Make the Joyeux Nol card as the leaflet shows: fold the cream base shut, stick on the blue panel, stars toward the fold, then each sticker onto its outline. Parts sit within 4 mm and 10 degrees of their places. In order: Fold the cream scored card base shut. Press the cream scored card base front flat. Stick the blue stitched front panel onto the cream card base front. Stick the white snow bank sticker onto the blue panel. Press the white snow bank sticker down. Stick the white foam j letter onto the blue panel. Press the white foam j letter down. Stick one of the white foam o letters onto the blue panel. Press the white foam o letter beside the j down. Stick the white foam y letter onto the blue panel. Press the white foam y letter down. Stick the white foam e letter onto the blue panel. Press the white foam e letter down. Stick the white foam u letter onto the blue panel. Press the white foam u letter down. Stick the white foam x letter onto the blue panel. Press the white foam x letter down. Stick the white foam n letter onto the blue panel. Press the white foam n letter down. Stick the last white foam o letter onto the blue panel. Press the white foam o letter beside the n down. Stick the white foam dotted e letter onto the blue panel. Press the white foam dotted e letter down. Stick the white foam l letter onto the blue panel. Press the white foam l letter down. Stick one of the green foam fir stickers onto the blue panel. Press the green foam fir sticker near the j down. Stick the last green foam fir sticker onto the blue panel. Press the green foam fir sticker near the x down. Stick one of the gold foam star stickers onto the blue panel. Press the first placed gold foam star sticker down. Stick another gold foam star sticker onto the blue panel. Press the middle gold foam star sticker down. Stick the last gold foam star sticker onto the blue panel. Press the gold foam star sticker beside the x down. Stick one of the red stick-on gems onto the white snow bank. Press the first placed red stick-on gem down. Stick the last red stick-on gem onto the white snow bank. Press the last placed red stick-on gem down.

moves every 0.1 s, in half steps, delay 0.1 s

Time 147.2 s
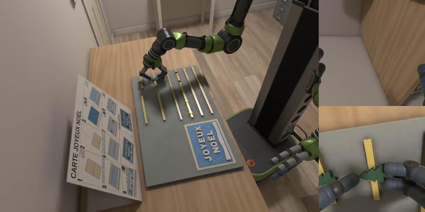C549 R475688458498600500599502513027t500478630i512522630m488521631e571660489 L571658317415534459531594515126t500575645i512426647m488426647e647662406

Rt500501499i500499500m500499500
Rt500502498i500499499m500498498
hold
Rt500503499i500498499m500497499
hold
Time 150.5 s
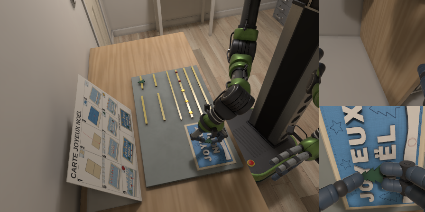C549 R530684358498600500599502514021t500481629i512519630m488519630e574643442 L571658317415534459531594515126t500575645i512426647m488426647e647662406

R534508446
R526508460
R517506476t500501500i500499500m500499500
hold
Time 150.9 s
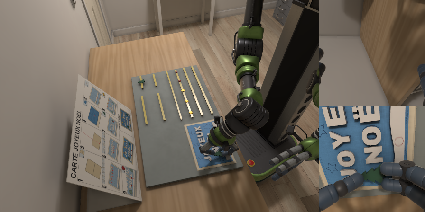C549 R536686347497600500599502515020t500481629i512518630m488519630e576636434 L571658317415534459531594515126t500575645i512426647m488426647e647662406

R504500498
hold
Rt500502499
hold
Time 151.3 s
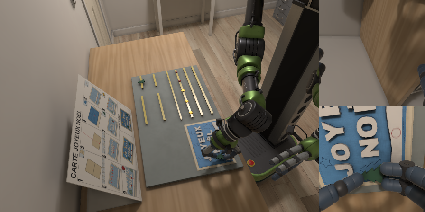C549 R538686345498600500599502515020t500481629i512518630m488519631e576635432 L571658317415534459531594515126t500575645i512426647m488426647e647662406

R500500503
R499504504500504500500
R498510506
R499510504500504500500
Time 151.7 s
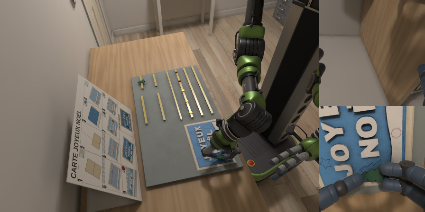C549 R537687345498600500599502513020t500481629i512519630m488519631e576635432 L571658317415534459531594515126t500575645i512426647m488426647e647662406

R500508503
R500504503
hold
hold
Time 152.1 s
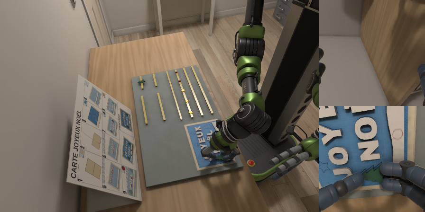C549 R537688346498600500599502512020t500481629i512519630m488519631e576635432 L571658317415534459531594515126t500575645i512426647m488426647e647662406

hold
Rt500501500
hold
Rt500499500i500501500m500501500
Rt500498500i500503500m500503500
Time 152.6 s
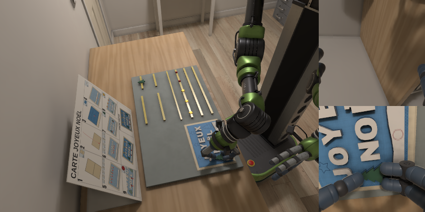C549 R537689346498600500599502512020t500481629i512519630m488519631e576635432 L571658317415534459531594515126t500575645i512426647m488426647e647662406

Rt500496500i500504500m500504500
Rt500495500i500504500m500504500
Ri500503500
hold
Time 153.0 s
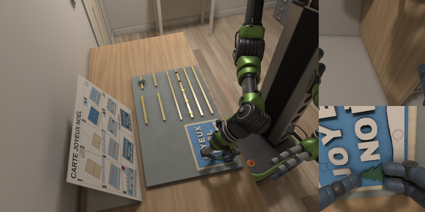C549 R537689346498600500599502512029t500477629i512522630m488523631e576635432 L571658317415534459531594515126t500575645i512426647m488426647e647662406

hold
R502492501
R506486502
R525486503502500487500
R543492506503500475500
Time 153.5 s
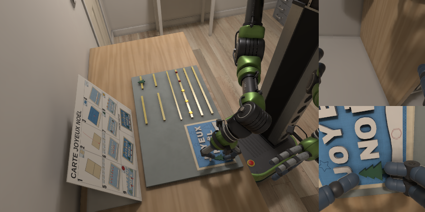C549 R538687345498600500599502512031t500476629i512524631m488524631e576635432 L571658317415534459531594515126t500575645i512426647m488426647e647662406

R538498505503500475500
R522504503
R508510503
R502516504
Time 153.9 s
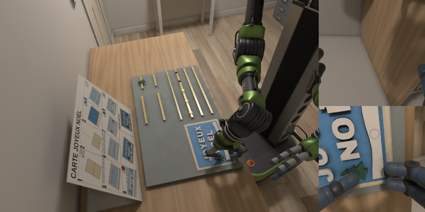C549 R544687346510599502599490512031t500476629i512524631m488524631e575634431 L571658317415534459531594515126t500575645i512426647m488426647e647662406

R500512503
Rt500499501
hold
Rt500498502
Rt500497502
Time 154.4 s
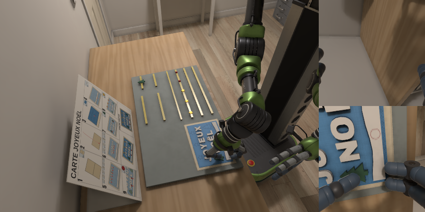C549 R543689346510600501599490512030t500477628i512524631m488524631e575634431 L571658317415534459531594515126t500575645i512426647m488426647e647662406

R502504504t500497503
R502494504
R500482507t500496503
R485474524
R466466544t500499500
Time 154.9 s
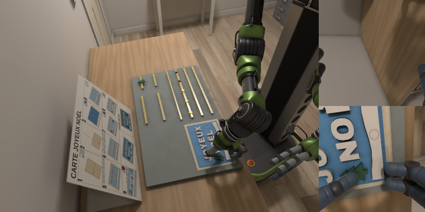C549 R544687346510599502599490512033t500474631i512524631m488524631e575634431 L571658317415534460531594515126t500575645i512426647m488426647e647662406

R446470572t500501499
R429476592
R421482604499500502500t500501499
R416486607500500503500
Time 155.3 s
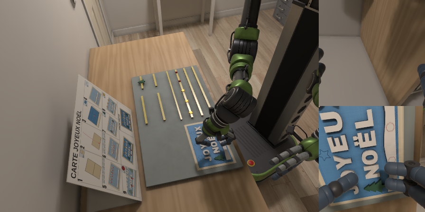C549 R534682358510599501599490512032t500474630i512524631m488524631e573640439 L571658317415534460531594515126t500575645i512426647m488426647e647662406

R416490607499500504500
R416492607501500506500
R416494607501500506500
R417496610501500506500
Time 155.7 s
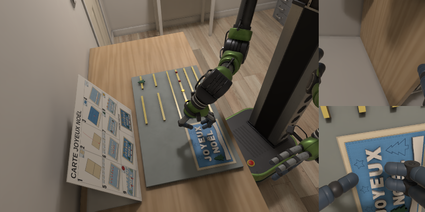C549 R519680377508600500599492512032t500475630i512524631m488524631e569648452 L571658317415534460531594515126t500575645i512426647m488426647e647662406

R417498610500500507500
R417498610500500507500
R416498607500500507500
R416498607500500507500
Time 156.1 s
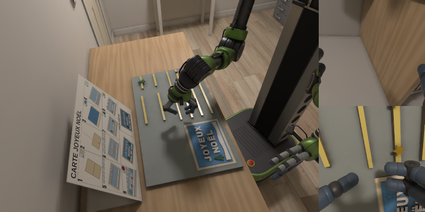C549 R504680396504600500599496512032t500475630i512524631m488524631e567653463 L571658317415534460531594515126t500575645i512426647m488426647e647662406

R416500607500500507500
R418502608500500507500
R416502607500500507500
R415502609500500507500
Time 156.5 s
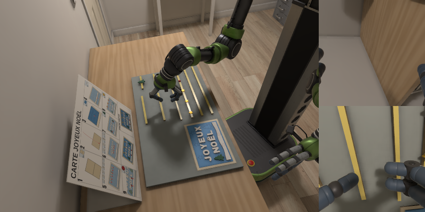C549 R489680415500600500599500513032t500475630i512524631m488524631e566655472 L571658317415534460531594515126t500575645i512426647m488426647e647662406

R415504609
R416506607499500504500
R416508607
R418510604
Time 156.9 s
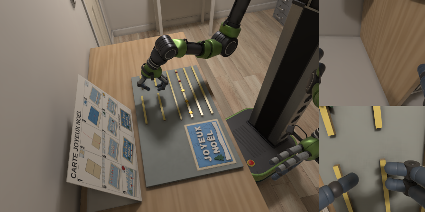C549 R474681435498600499599502513032t500475630i512524631m488524631e562656478 L571658317415534460531594515126t500575645i512426647m488426647e647662406

R427510595
R439510582
R453510562
R466508544
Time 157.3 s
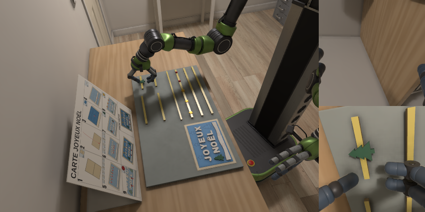C549 R461684451498600499599502513032t500475630i512524631m488524631e557655483 L571658317415534460531594515126t500575645i512426647m488426647e647662406

R483504524
hold
R500500503
hold
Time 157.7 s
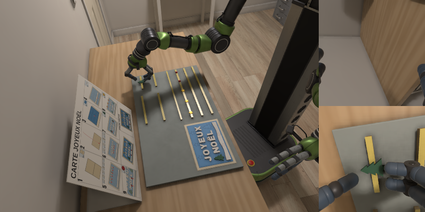C549 R458685455497600499599503513032t500475630i512524631m488524631e555654484 L571658317415534459531594515126t500575645i512426647m488426647e647662406

hold
R502506501
R503514502
R503518502
R502516501
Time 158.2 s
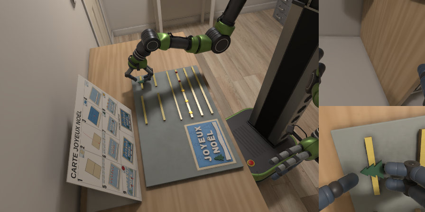C549 R458686455497600499599503513032t500475630i512524631m488524631e556654484 L571658317415534459531594515126t500575645i512426647m488426647e647662406

R502510501
hold
hold
hold
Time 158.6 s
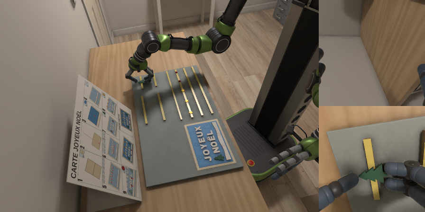C549 R458688455497600499599503513032t500475630i512524631m488524631e556655485 L571658317415534459531594515126t500575645i512426647m488426647e647662406

Rt500504500i500496500m500496500
Rt500505500i500495500m500495500
Rt500505500i500495500m500495500
Ri500498500m500498500
Rt500502499m500498499
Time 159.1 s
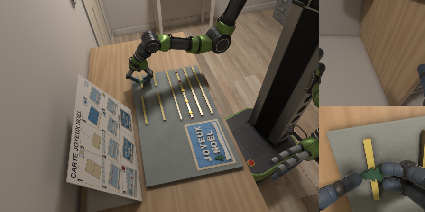C549 R458688455497600499599503513023t500480630i512519630m488520631e556655485 L571658317415534459531594515126t500575645i512426647m488426647e647662406

Ri500499499
Rt500503498i500498499m500497498
Rt500503499m500497499
hold
R502492501
R503486500t500502499
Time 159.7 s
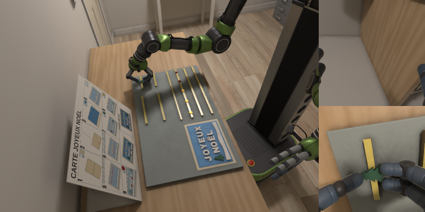C549 R458688455497600499599503513021t500481629i512519630m488519631e556655485 L571658317415534459531594515126t500575645i512426647m488426647e647662406

R507476493m500497499
R516470484
R535472468
R551478453
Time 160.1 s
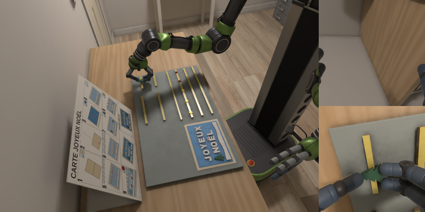C549 R459685454497600499599503513021t500481629i512518630m488519631e556655484 L571658317415534459531594515126t500575645i512426647m488426647e647662406

R571486435
R582488423
R586492417501498498500
R588494415
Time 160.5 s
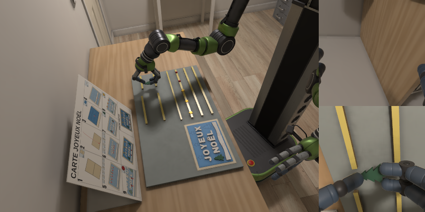C549 R469682444497600500599503513020t500481629i512518630m488519631e562656482 L571658317415534459531594515126t500575645i512426647m488426647e647662406

R589496413
R590498415
R589498416498498499500
R589500416
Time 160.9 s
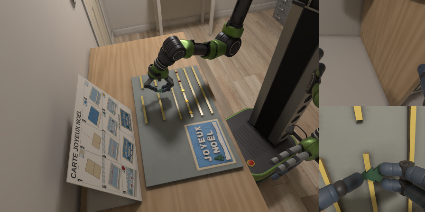C549 R485681428497600500599503513020t500481629i512518630m488519631e568658479 L571658317415534459531594515126t500575645i512426647m488426647e647662406

R588500415
R588502415
R588504415500498500500
R589504416
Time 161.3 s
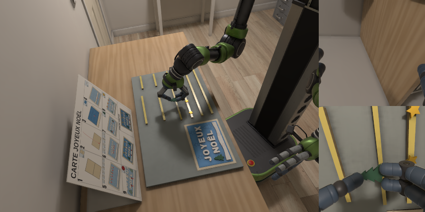C549 R500681412497600500599503514020t500481629i512518630m488519631e572658475 L571658317415534459531594515126t500575645i512426647m488426647e647662406

R589506416
R589506416
R583508422
R577510427
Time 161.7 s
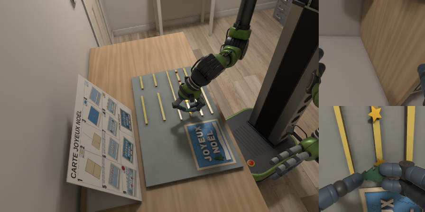C549 R515683397497600500599503515020t500481629i512518630m488519631e575657470 L571658317415534459531594515126t500575645i512426647m488426647e647662406

R566512439
R556512449
R541510463
R530508475
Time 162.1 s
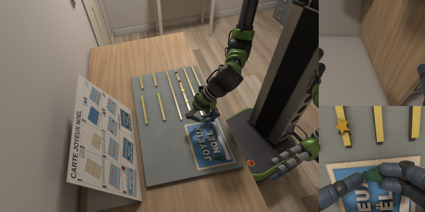C549 R528685385497600500599503515020t500481629i512518630m488519631e578655464 L571658317415534459531594515126t500575645i512426647m488426647e647662406

R516504487
hold
hold
hold
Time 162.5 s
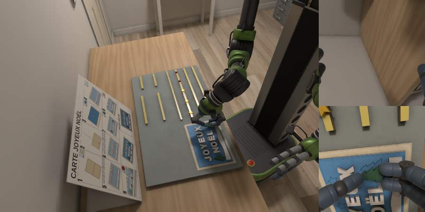C549 R531686381497600500599503515020t500481629i512518630m488519631e578655462 L571658317415534459531594515126t500575645i512426647m488426647e647662406

R500504503498506499500
R502510504500510500500
R502512504
R500512503500504500500
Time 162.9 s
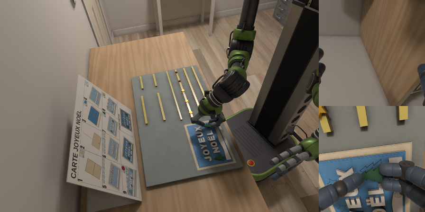C549 R531687381497600500599503511020t500481629i512518630m488519631e578655462 L571658317415534459531594515126t500575645i512426647m488426647e647662406

hold
hold
hold
Ri500499500
Rt500501500m500499500
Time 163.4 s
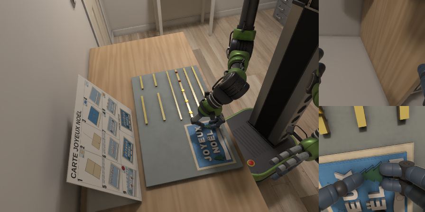C549 R531688381497600500599503510020t500481629i512518630m488519631e579655462 L571658317415534459531594515126t500575645i512426647m488426647e647662406

Rt500499500i500501500m500501500
Rt500498500i500503500m500502500
Rt500496500i500504500m500504500
hold
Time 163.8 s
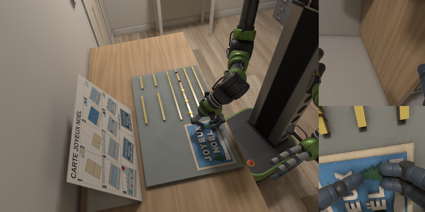C549 R531688381497600500599503510022t500480629i512519630m488519631e579655462 L571658317415534459531594515126t500575645i512426647m488426647e647662406

Ri500502500
hold
hold
R500494503
R505488503500500497500
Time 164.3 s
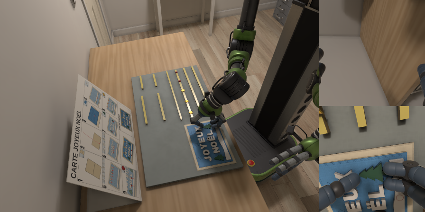C549 R531688381497600500599503510028t500477629i512522630m488522631e579655462 L571658317415534459531594515126t500575645i512426647m488426647e647662406

R524488505500500486500
R541492505503500475500
R537498504502500477500
R519504504502500487500
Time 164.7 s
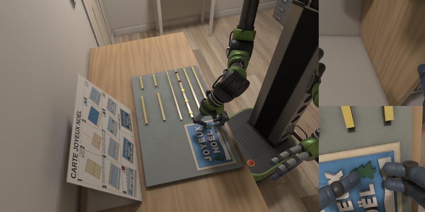C549 R536687382506600501599494510028t500477629i512522630m488522631e578654461 L571658317415534459531594515126t500575645i512426647m488426647e647662406

R507512505
R502516504
hold
R503508502t500499501
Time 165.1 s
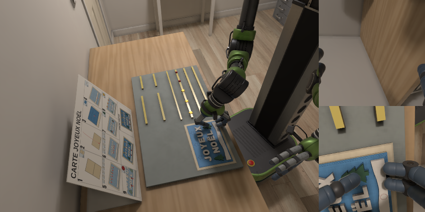C549 R537688382510600501599490510028t500477628i512522630m488522631e578654461 L571658317415534459531594515126t500575645i512426647m488426647e647662406

hold
Rt500498502
hold
Rt500502502i500496500m500496500
R503496502t500503502m500495500
R502486504t500503501i500496500m500495500
R492474511500506500500t500504501i500496501m500496500
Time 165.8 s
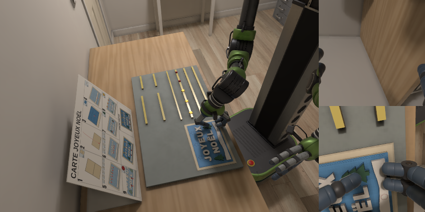C549 R537688382509600501599490510023t500479629i512519630m488520631e578654461 L571658317415534459531594515126t500575645i512426647m488426647e647662406

R480466520499514502500t500504498i500497499m500497499
R470470528500522503500t500510495i500492497m500492497
R468480531501530506500t500502499i500498499m500498499
R468488531503536507500t500505498i500496499m500496499
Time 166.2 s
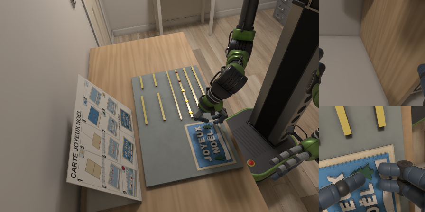C549 R535684384509600500600491503013t500485628i512515629m488515630e577654461 L571658317415534459531594515126t500575645i512426647m488426647e647662406

R469494530501538508500t500496503i500503502m500503502
R470496528501538508500
R470498528501538508500
R469498530501538508500
